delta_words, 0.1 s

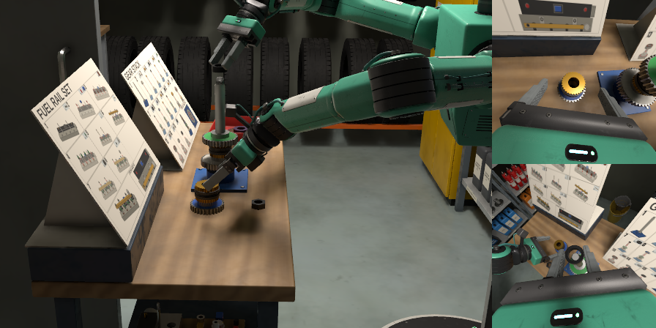R -59 347 1568, -52 71 -48, -68 0 73, 36. L -63 573 1400, -68 71 20, 27 0 96, 103. Camera 1540, 0 36 93, 100 -1 0

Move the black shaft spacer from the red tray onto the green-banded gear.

R right 1 down 1 close 10 L down 2 tipaway 0
